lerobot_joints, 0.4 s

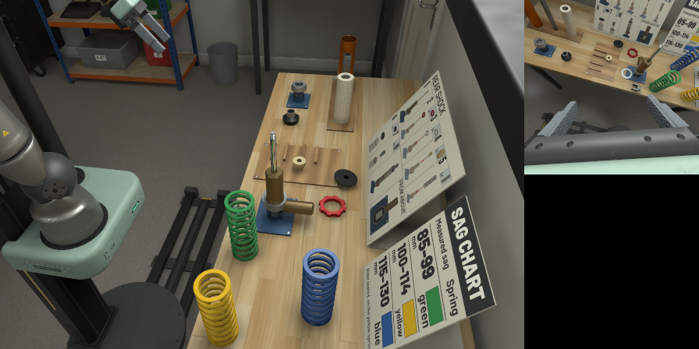R joints -47 -18 23 112 -28 71 -126, 240 295 408, 60 3 -80, 30 -93 19, 110. Torso joints 459. Camera 667 -542 800, -17 72 -68, 98 19 -4
{"j1.pos": -46.7, "j2.pos": -17.5, "j3.pos": 22.5, "j4.pos": 111.6, "j5.pos": -28.1, "j6.pos": 70.7, "j7.pos": -126.1, "grip.pos": 100, "t1.pos": 459.4}

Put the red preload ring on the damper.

{"j1.pos": -46.1, "j2.pos": -16.9, "j3.pos": 22.2, "j4.pos": 112.3, "j5.pos": -28.6, "j6.pos": 69.8, "j7.pos": -125.3, "grip.pos": 100, "t1.pos": 459.4}
